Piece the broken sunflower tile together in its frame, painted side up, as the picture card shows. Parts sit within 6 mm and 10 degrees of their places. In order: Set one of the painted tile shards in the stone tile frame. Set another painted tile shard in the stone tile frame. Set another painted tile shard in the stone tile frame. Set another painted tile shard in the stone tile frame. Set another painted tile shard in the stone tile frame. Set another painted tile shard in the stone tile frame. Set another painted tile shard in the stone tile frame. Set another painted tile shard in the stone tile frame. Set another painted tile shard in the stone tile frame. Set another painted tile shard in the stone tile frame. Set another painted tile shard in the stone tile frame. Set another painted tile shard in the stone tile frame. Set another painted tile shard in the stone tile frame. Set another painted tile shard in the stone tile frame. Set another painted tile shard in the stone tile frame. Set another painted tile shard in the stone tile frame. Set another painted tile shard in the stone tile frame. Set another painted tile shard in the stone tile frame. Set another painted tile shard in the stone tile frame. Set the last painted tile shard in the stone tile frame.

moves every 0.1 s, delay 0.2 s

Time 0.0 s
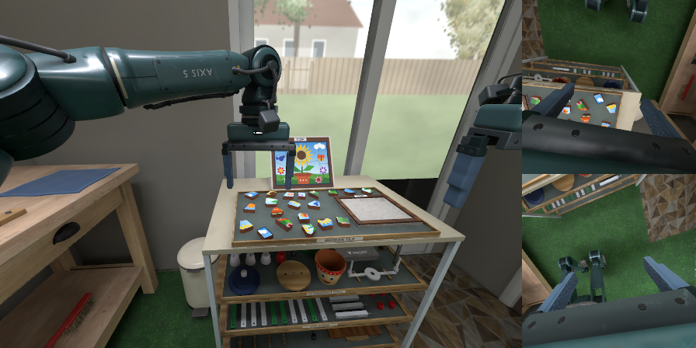C522 R582536306499600499600501495110e614496240 L500543340500600500400500506110e440501298 E502522

hold
R500498500 L500498500
R500494500e500494500 L500494500e500494500
R500488500e500488500 L500489500e500488500
R500483500e500482500 L500483500e500482500
R500478500e500479500 L500478500e500480500
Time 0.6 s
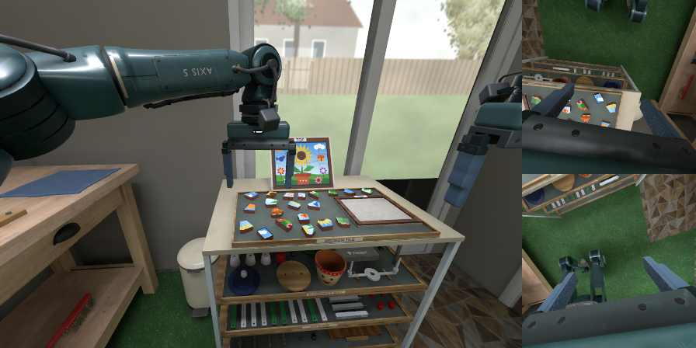C522 R582535306499600499600501495110e614496240 L500542340500600500400500506110e440501298 E502522

R500473500e499476500 L500473500e501477499
R500474500e499476500 L500474500e501477499
R500477500e500478500 L500477500e500478500
R500479500e500479500 L500479500e500478500
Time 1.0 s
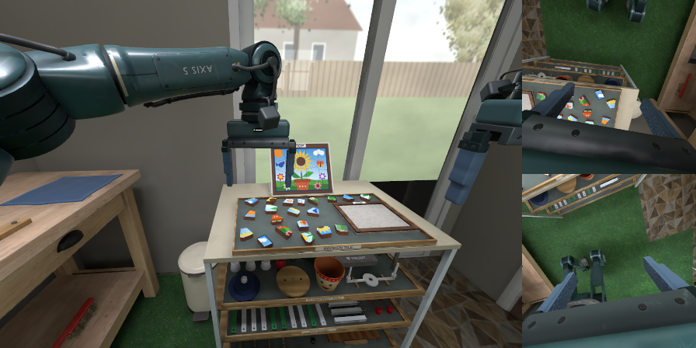C522 R582534306499600499600501495110e613495240 L500541340500600500400500506110e440501298 E502522

R500479500e500479500 L500479500e500479500
R500478500e499478500 L500478500e500479500
R500479500e500479500 L500479500e500479500
R500479500e500479500 L500479500e500479500
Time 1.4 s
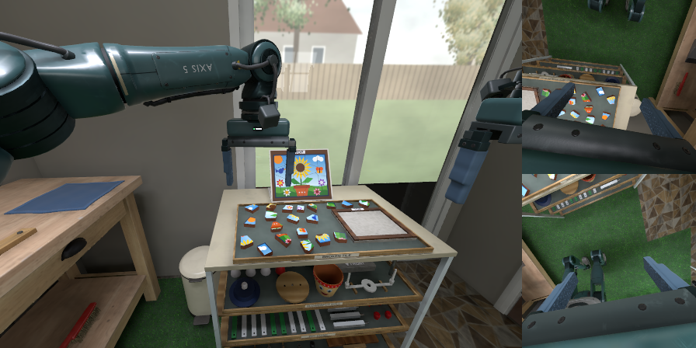C522 R582534306499600499600501495110e613495240 L500541340500600500400500506110e440501298 E502522

R500480500e501479500 L500480500e500479500
R500480500e500479500 L500480500e500479500
R500480500e500479500 L500479500e500479500
R500479500e500479500 L500479500e500479500
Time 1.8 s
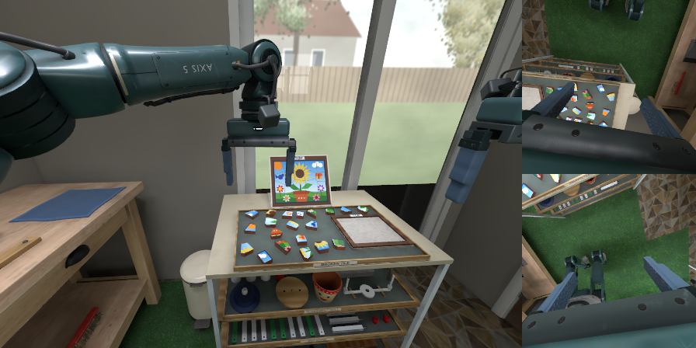C522 R582534306499600499600501495110e613495240 L500541340500600500400500506110e440501298 E502522

R500478500e500479500 L500479500e500479500
R500479500e500479500 L500479500e500479500
R500480500e500479500 L500479500e500479500
R500480500e500479500 L500480500e500479500
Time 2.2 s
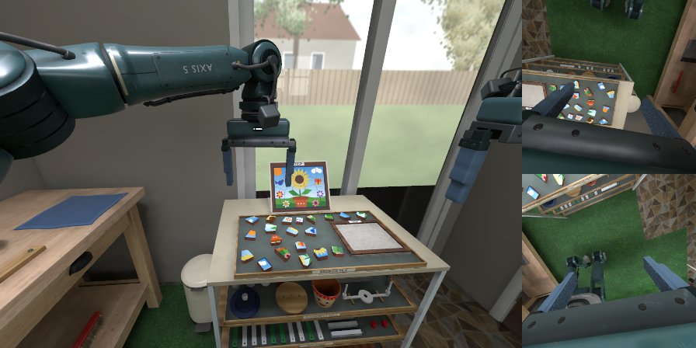C522 R582534306499600499600501495110e613495240 L500541340500600500400500506110e440501297 E502522

R500481500e501480500 L500481500e499479500
R500485500e502481500 L500485500e498480501
R500491500e502487500 L500491500e498487501
hold
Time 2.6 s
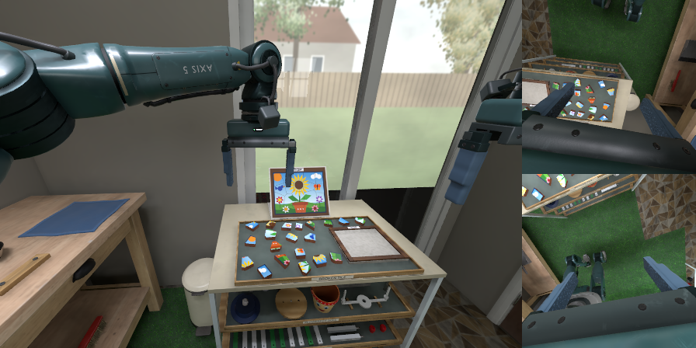C522 R582535306499600499600501495110e614496240 L500542340500600500400500506110e440501298 E502522

hold
hold
hold
hold
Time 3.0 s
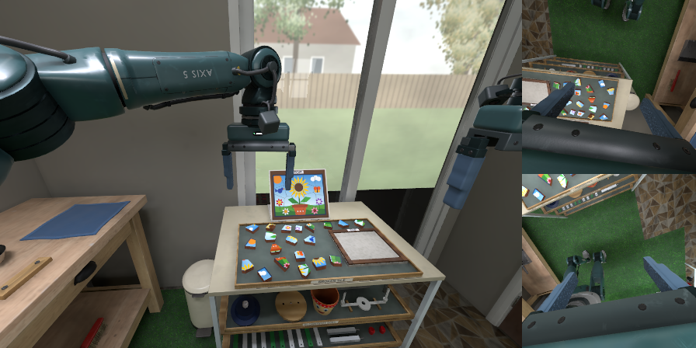C522 R582536306499600499600501495110e614496240 L500543340500600500400500506110e440501298 E502522

hold
B503498498
B507494496
B513490493
B517486491
B522482489
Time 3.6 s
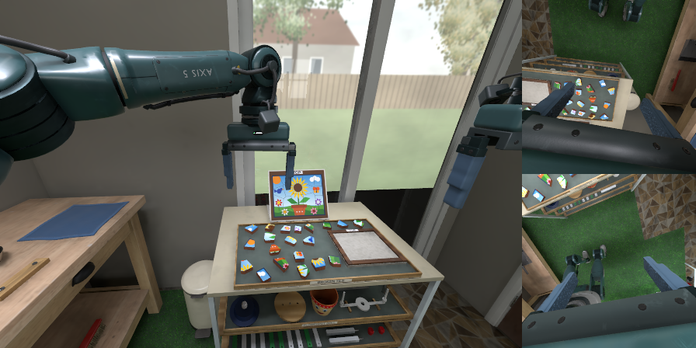C522 R582536306500600500600500495110e615496241 L500543340500600500400500506110e441501299 E502522

B526479486
B530476484
B533473482
B537469480
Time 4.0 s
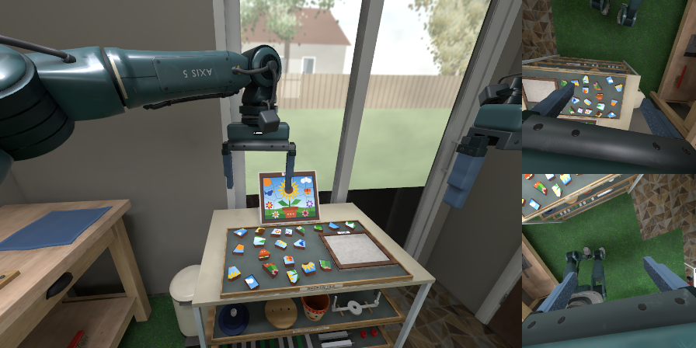C522 R582536306500600500600500495110e615496241 L500543340500600500400500506110e442501300 E502522

B540467478
B543465477
B545463475
B547461474
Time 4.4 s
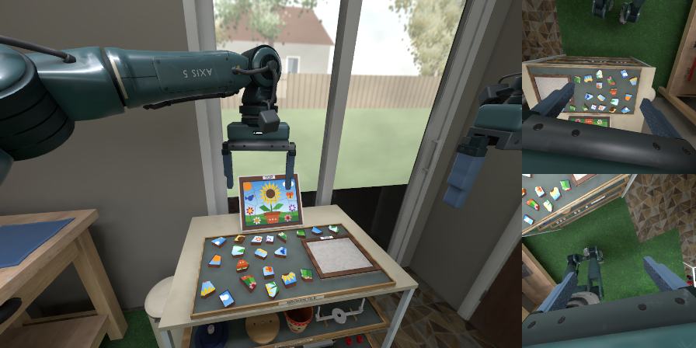C522 R582536306499600499600501495110e616496241 L500543340500600500400500506110e442501301 E502522

B548460473
B549459473
B550458473
B550458473
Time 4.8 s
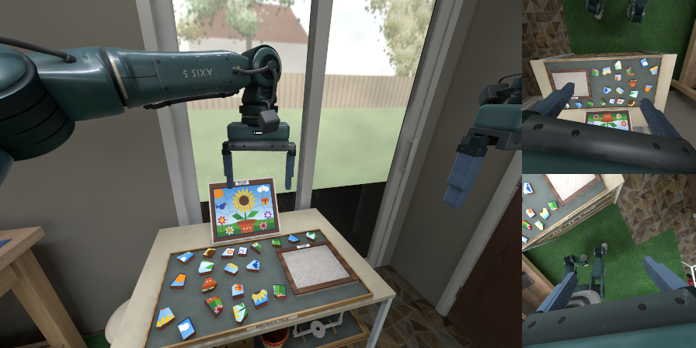C522 R582536306499600499600501495110e616496241 L500543340500600500400500506110e443501301 E502522

B550458473
B549459473
B548460474
B546462475
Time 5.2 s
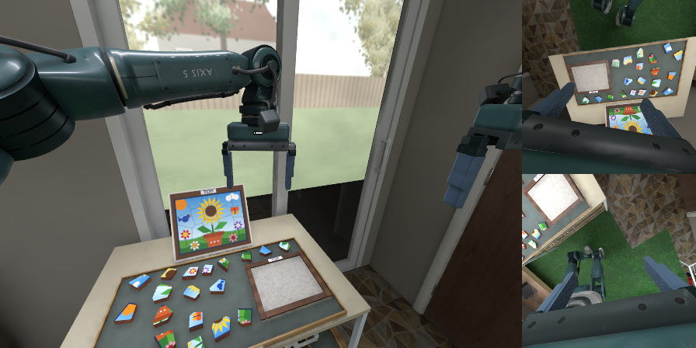C522 R582536306499600499600501495110e616496241 L500543340500600500400500506110e443501301 E502522

B544464476
B542466477
B539468478
B536470480
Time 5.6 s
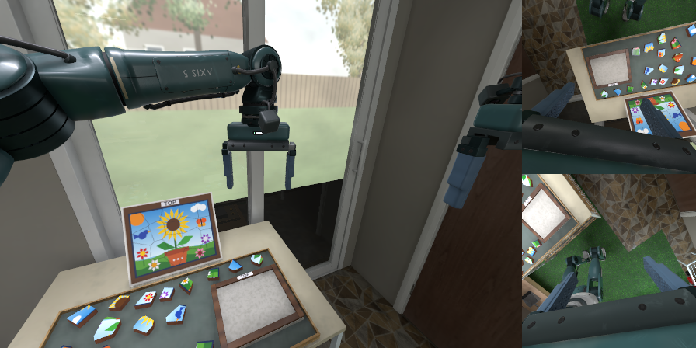C522 R582536306499600499600501495110e616496241 L500543340500600500400500506110e442501300 E502522

B532473482
B528477485
B524481487
B520484489
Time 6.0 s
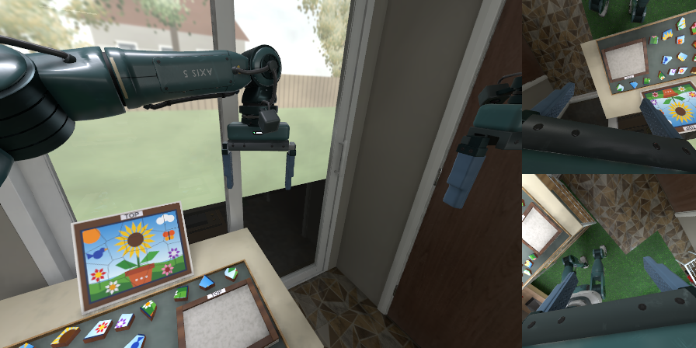C522 R582536306499600499600501495110e615496240 L500543340500600500400500506110e441501299 E502522

B516487491
B511491494
B506495497
hold
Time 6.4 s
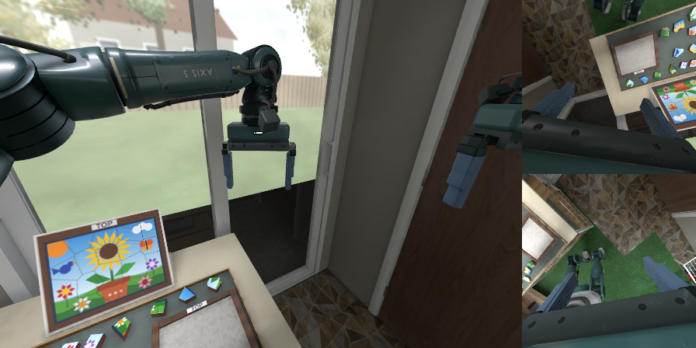C522 R582536306499600499600501495110e614496240 L500543340500600500400500506110e440501298 E502522

hold
hold
hold
hold
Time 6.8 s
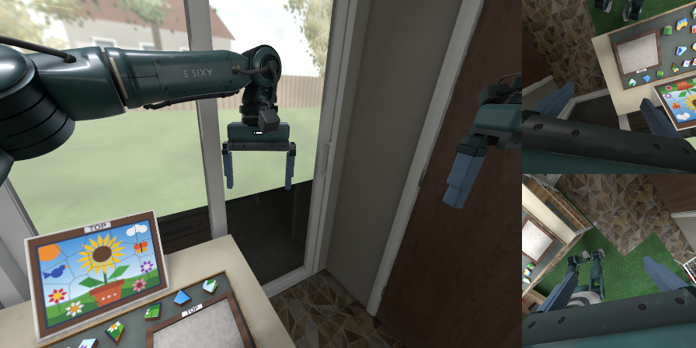C522 R582536306499600499600501495110e614496240 L500543340500600500400500506110e440501298 E502522

E507506
E529524
E561550
E589573
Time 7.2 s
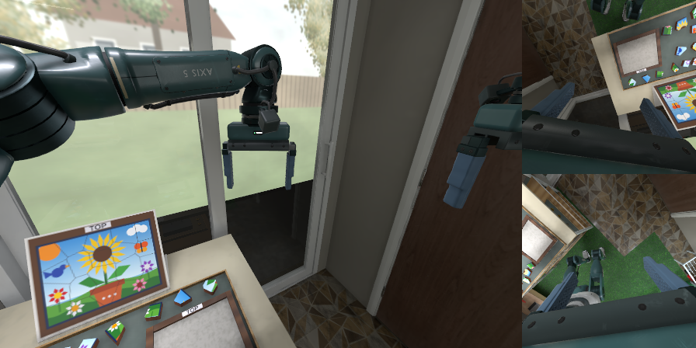C523 R583535305499600499600501494110e614495239 L501542340500600500400500507110e441501299 E503522

E601582
E590574
E561550
hold
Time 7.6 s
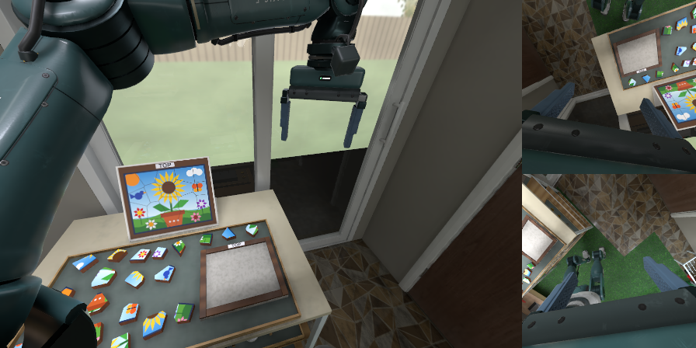C539 R605529274499600500592501461110e611489201 L539536335500600500408500540110e468495316 E523538

hold
hold
hold
hold
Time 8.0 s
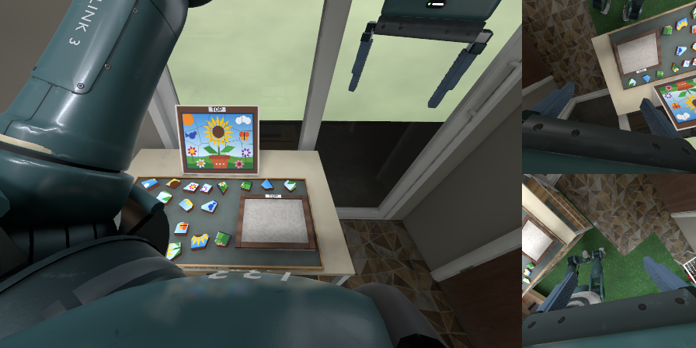C546 R610527259499600500585501447110e605487186 L555534329500600500416500554110e482492321 E532546

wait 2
L499500502
L495501507
L490503515500500499500e489507510
L484505523501499498500e482511516
L478507532502499497500e476515520
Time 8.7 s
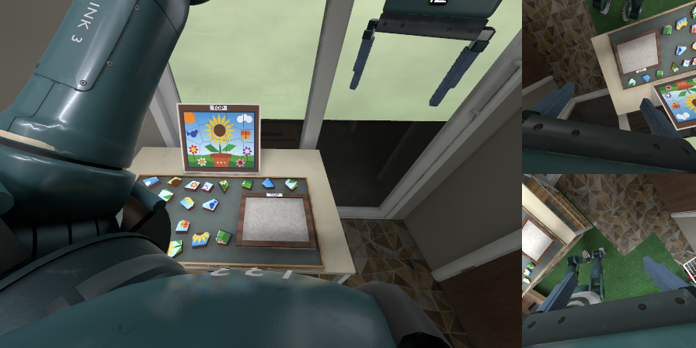C546 R610527259499600500585501447110e605487186 L554534331500600500416500554110e480494323 E532546

L472509538502498497500e470518522
L465511544502498497500e466523523
L458513548504497497500e460526522
L452516550505495497500e455529519
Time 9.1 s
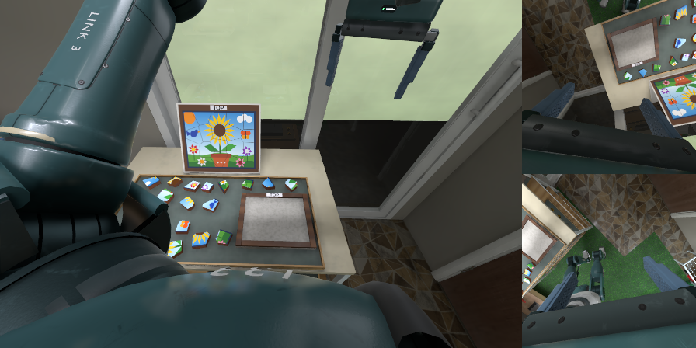C546 R610527259499600500585501447110e605487185 L544537345504600503415502552110e468501332 E532546

L446518550506494498500e452530515
L441518549507493499500e452532511
L438518547508492499500e451531506
L435518542509490500500e450529500
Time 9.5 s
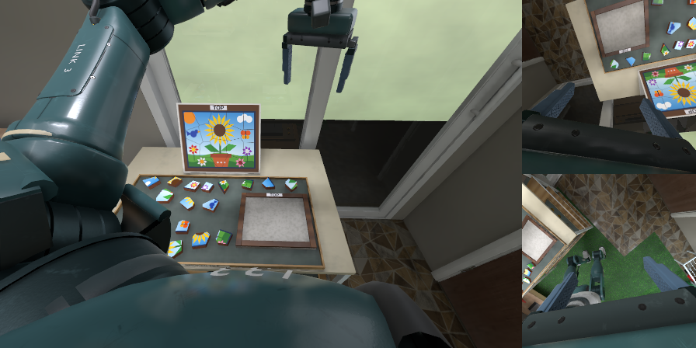C546 R610527259499600500585501447110e605487185 L523544365508599510412502547110e448514339 E532546

L435516536509490502500e455526496
L437513530508491503500e460523493
L442511524507492503500e465519491
L451509517506492503500e470516490
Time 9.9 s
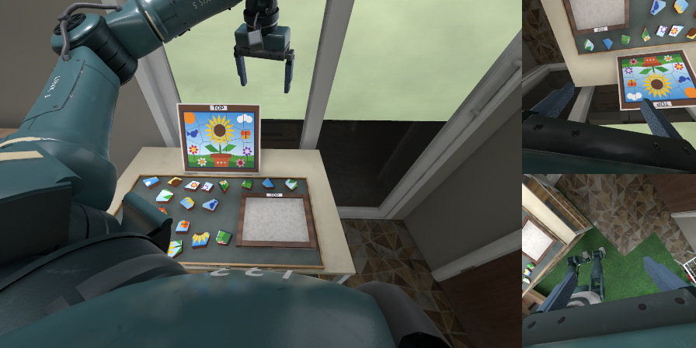C546 R610527259499600500585501447110e605487185 L497551382505597523406497534110e429525338 E532546

L461506512505494503500e479510492
L473503508504496503500e486506494
L485502504502497502500
hold
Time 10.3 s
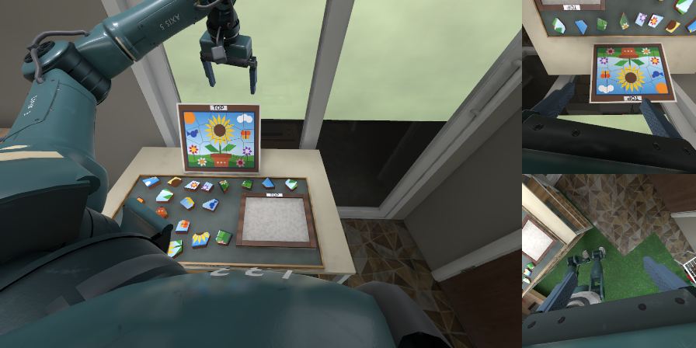C546 R610527259499600500585501447110e605487185 L477554389499595531403491524110e419530334 E532546

hold
hold
L498502496499500500500
L496506491496500500500
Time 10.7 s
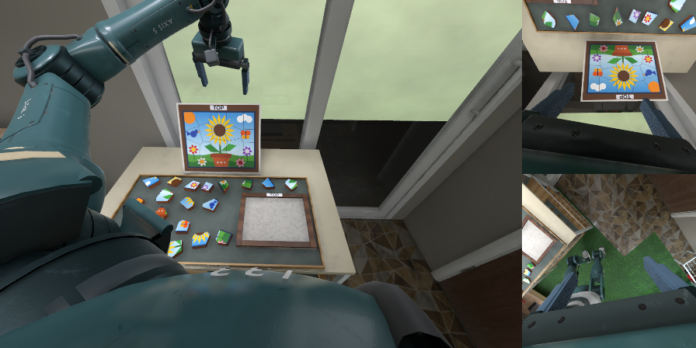C546 R610527259499600500585501447110e605487185 L475555390497595532403490522110e418530334 E532546

L492512482492500500500
L489517472488499499500
L485524462484498499500
L481529454480498499500
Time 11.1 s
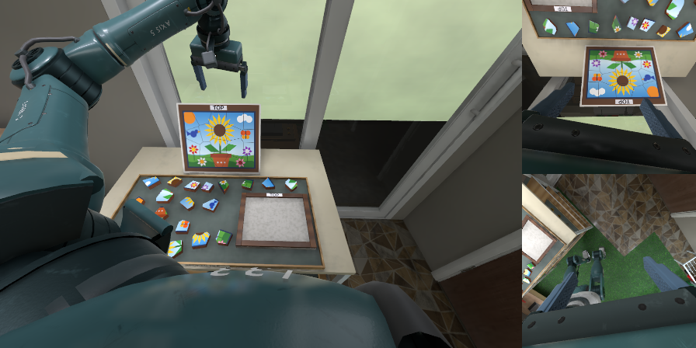C546 R610527259499600500585501447110e605487185 L473558384497597525403491523110e415532332 E532546

L479532450478499499500
L480530450478499499500
L483526455480499500500
L486522463483499500500
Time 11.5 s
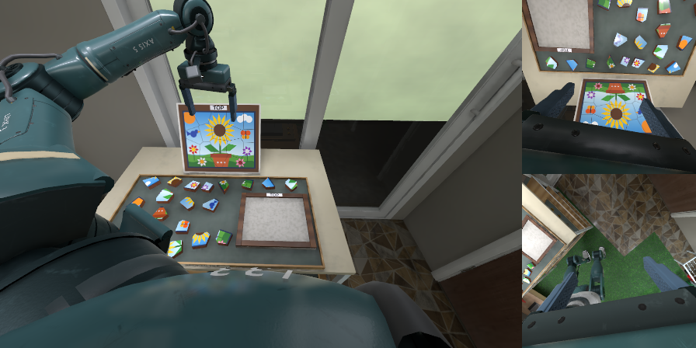C546 R610527259499600500585501447110e605487185 L465570365499600498403499522110e405536326 E532546

L489516473487499500500
L492511482491499500500
L496506489
L498503494498500500500
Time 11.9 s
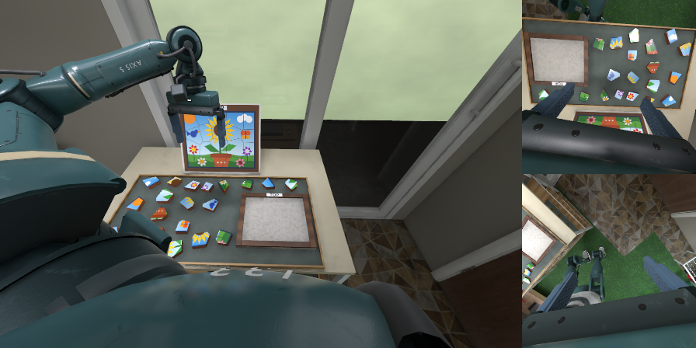C546 R610527259499600500585501447110e605487185 L460578352499597476402504521110e400538321 E532546

L499501498499500500500
hold
hold
hold
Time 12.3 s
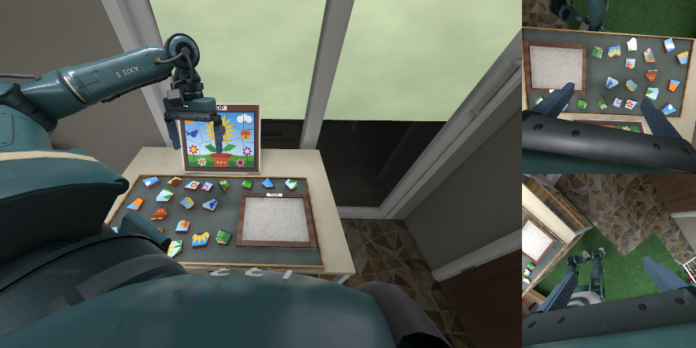C546 R610527259499600500585501447110e605487185 L459580349499596473402504520110e400539321 E532546

L497504498500496500500
L494509495500492501460
L488517490500484502460
L481526486500477504465
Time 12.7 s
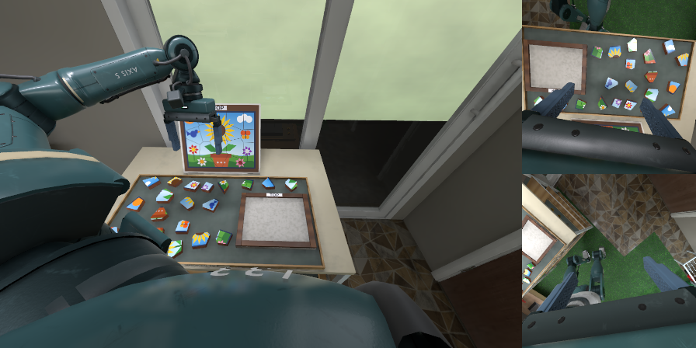C546 R610527259499600500585501447110e605487185 L458581348500596473401504515103e398539319 E532546

L473536481500467505500
L468543478501461506500
L465547476502457507500
L465548475503457507500e477495456
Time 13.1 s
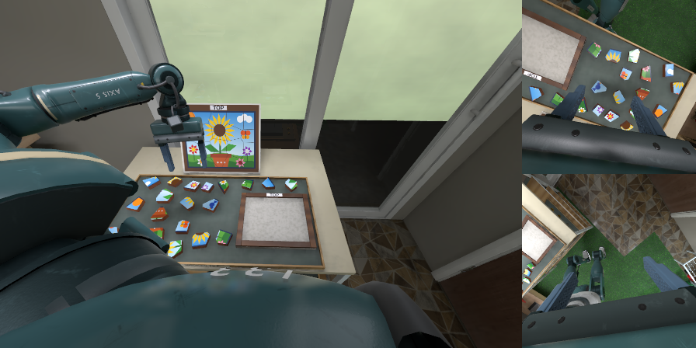C546 R610527259499600500585501447110e605487185 L448595341505596474404497471069e388539306 E532546

L465548476504457507500e482496458
L465548476506457508500
L464547476506457508500
L464546477507458508500
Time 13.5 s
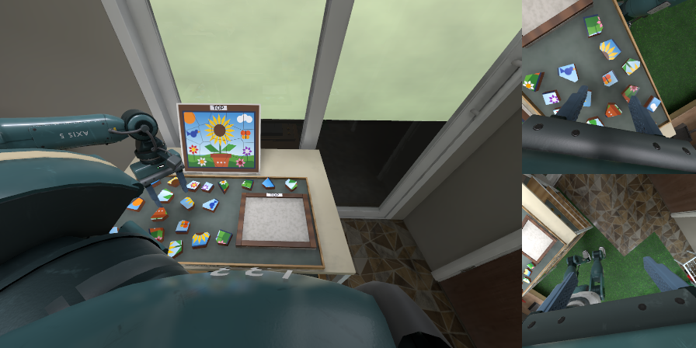C546 R610527259499600500585501447110e605487185 L433616331508598484440492420068e381536289 E532546

L468540480507464507500e496494480
L474533484507470506500e497499485
L481524489505478505500e498500492
L487517492503485504500
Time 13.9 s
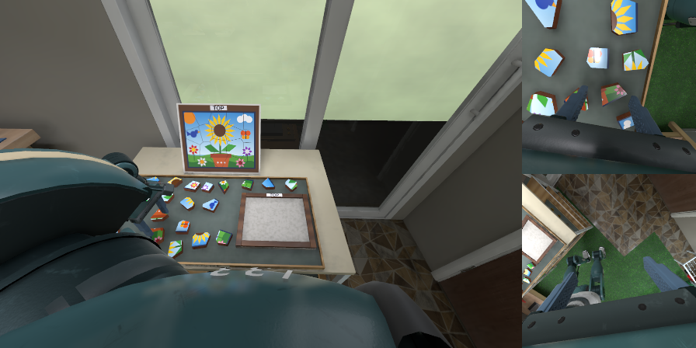C546 R610527259499600500585501447110e605487185 L420634323503600496490497401068e378533280 E532546

L492510495502491502500
L496505498502495501500
hold
hold
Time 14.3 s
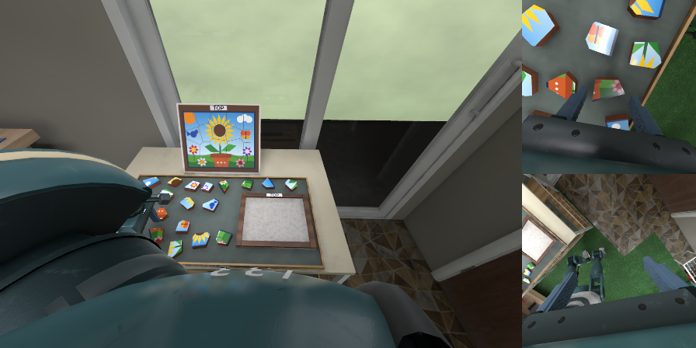C546 R610527259499600500585501447110e605487185 L416639320500600500506500400068e378533279 E532546

L500500500
hold
L500501499
L500508499
L501515499499499500500
L501517499
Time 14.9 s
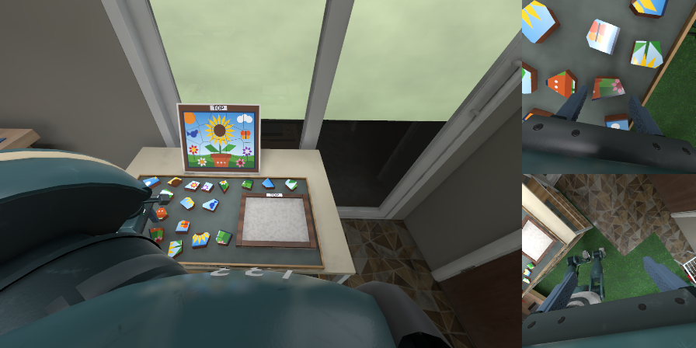C546 R610527259499600500585501447110e605487185 L416639320500600501506501400068e378534280 E532546

L501514499
L500509500
L500504500
hold
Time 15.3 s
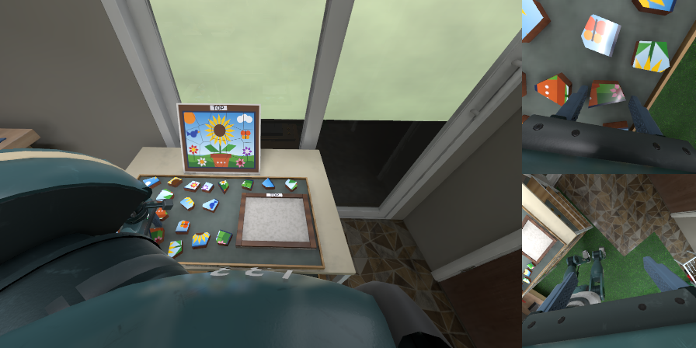C546 R610527259499600500585501447110e605487185 L416645320500600500507500400068e379535285 E532546

hold
L500500500500500499483
hold
L500500500500500500500
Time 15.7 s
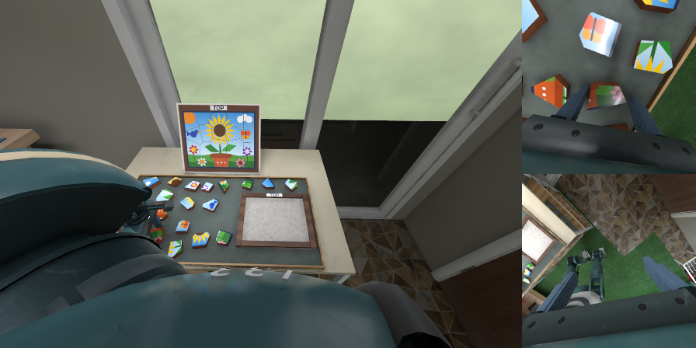C546 R610527259499600500585501447110e605487185 L416646320500600500507500400068e379535285 E532546

hold
hold
hold
L500490500500500500490
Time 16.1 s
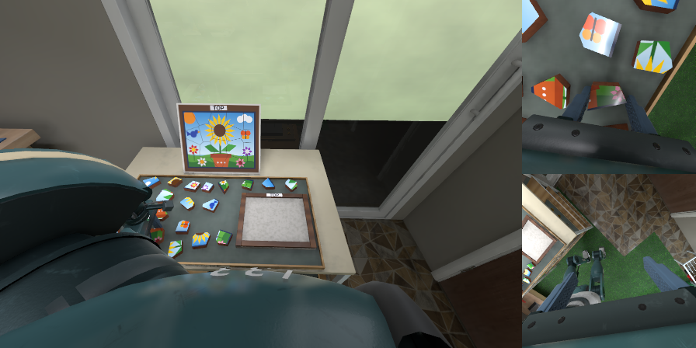C546 R610527259499600500585501447110e605487185 L416646320500600500507500400058e379535285 E532546

L501480500
L505475500500499500500e496494481
L512476500500497500500e498498487
L523478501500493500500e499502496
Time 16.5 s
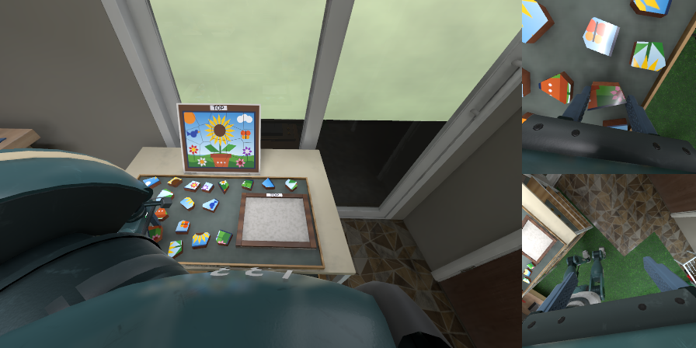C546 R610527259499600500585501447110e605487186 L417639320500600500508500400058e378533281 E532546

L535481501500490500500e501505509
L550489501500487500500e506513530
L561497500500485500500
L566500500500483500500
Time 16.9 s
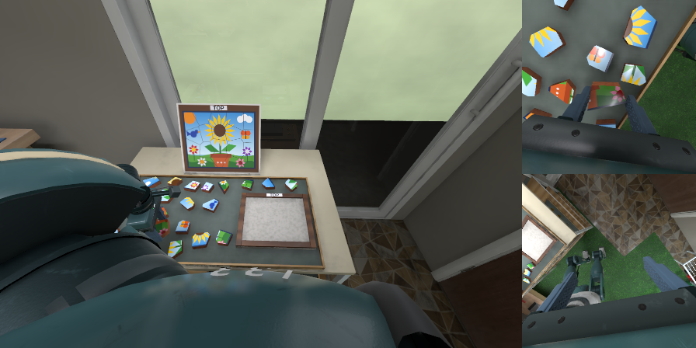C546 R610527259499600500585501447110e605487186 L431632320500600500521500402058e379536284 E532546

L567500499500482499500
L566500499500482499500
L567500499500482499500
L566500500500482500500e560512561
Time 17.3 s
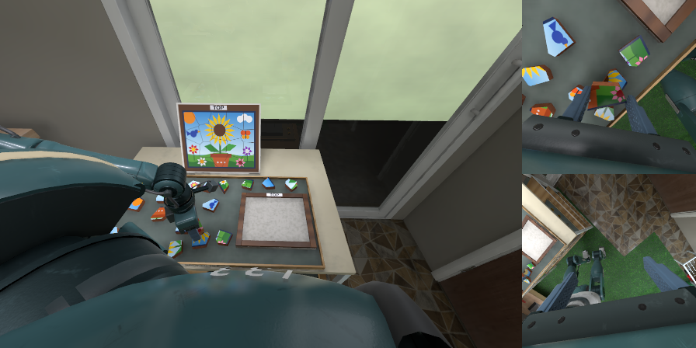C546 R610527259499600500585501447110e605487185 L458632320500600500544500410058e392543311 E532546

L566500499500482500500e565511553
L566500499500482500500e568510544
L566500498500483499500
L567500499500483499500
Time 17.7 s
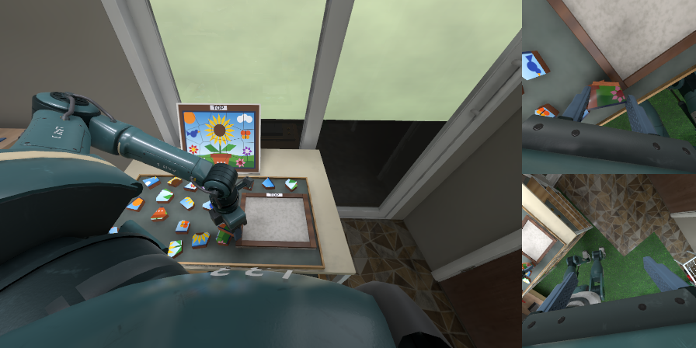C546 R610527259499600500585500447110e605487185 L485632319499600499565500424058e418548334 E532546

L565501499500483499500
L557504499500485500500
L546507499500487500500
L533508499500491499500e534507501
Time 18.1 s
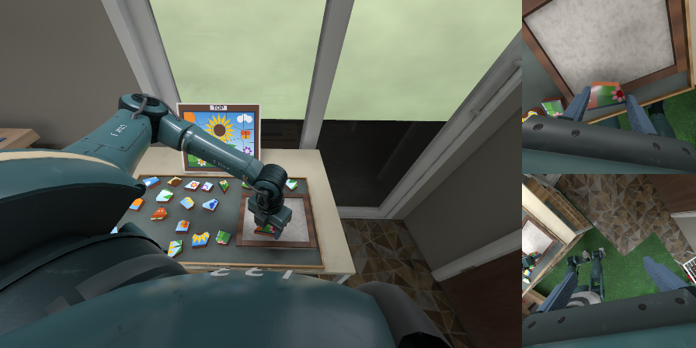C546 R610527259499600500585500447110e605487185 L511632319499600500581500442058e444553341 E532546

L523508499500494499500
L513505501501496499500
L507503500
L503501500
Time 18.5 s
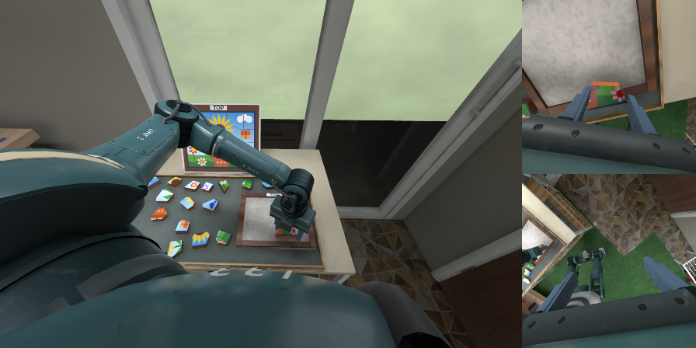C546 R610527259499600500585501447110e605487185 L522636319500600500587500451058e455556341 E532546

hold
hold
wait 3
L499500502500499501500
L498501503
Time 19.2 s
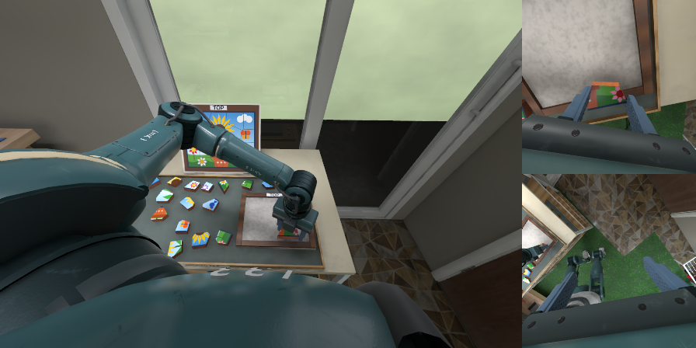C546 R610527259499600500585501447110e605487185 L523636319500600500587500451058e456556341 E532546

L498502503
L499503501
L500504500
L500505500
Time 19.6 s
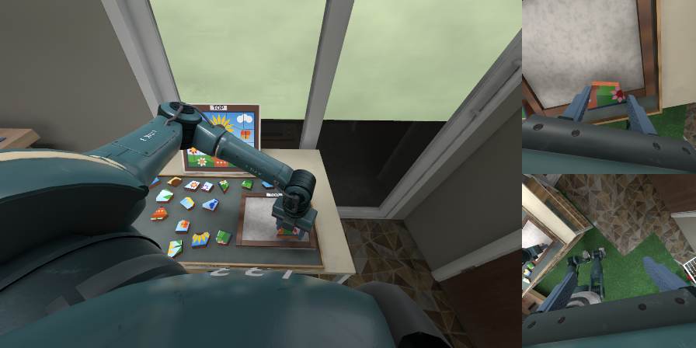C546 R610527259499600500585501447110e605487185 L522637320499600500588501452058e456557341 E532546

L500505500
L500505500
L500505499
L500505499
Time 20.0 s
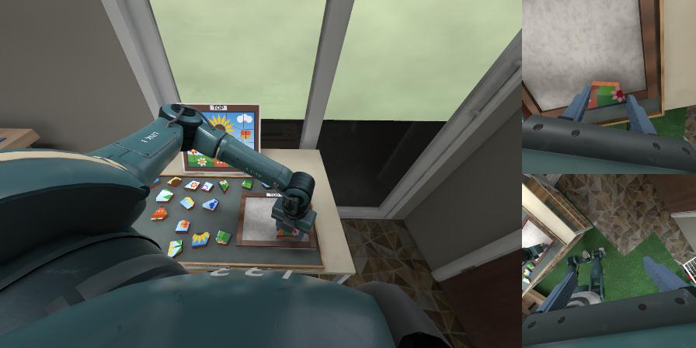C546 R610527259499600500585501447110e605487185 L522639320499600500587501452058e456558341 E532546

L500504499
L500505500
L500505499
L500505499
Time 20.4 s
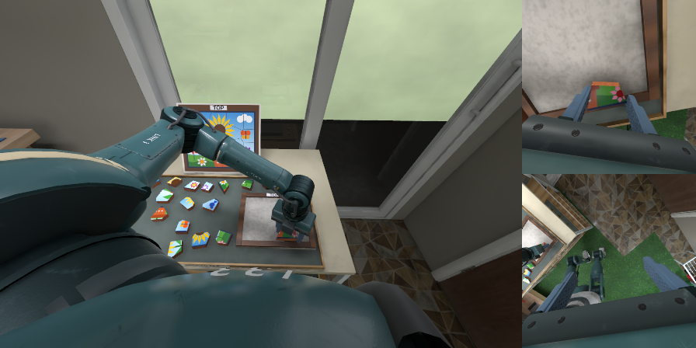C546 R610527259499600500585501447110e605487185 L522641320499600500588501452058e456559341 E532546

L500503499
hold
hold
L500501499500500500510
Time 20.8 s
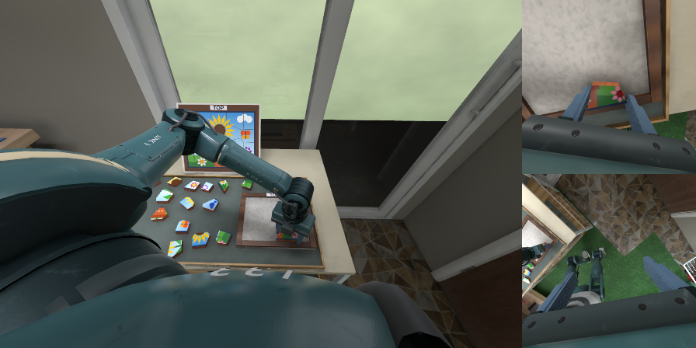C546 R610527259499600500585501447110e605487185 L522642320499600500588501452058e457560340 E532546

L500501499500500500506
L500500500
hold
hold
hold
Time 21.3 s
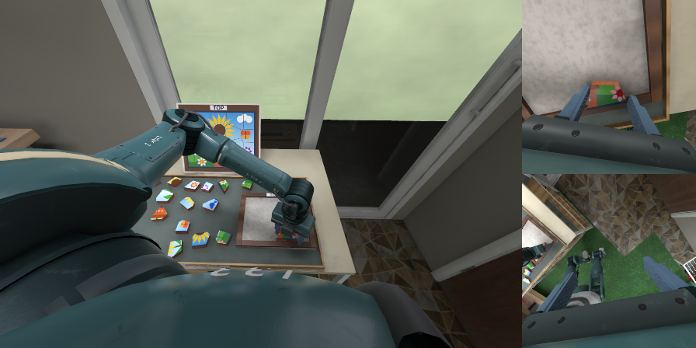C546 R610527259499600500585501447110e605487185 L522643319499600500587501452064e457560340 E532546

L500491500
L499483500
L495480500
L488483500500499500488
L477490500500498500500
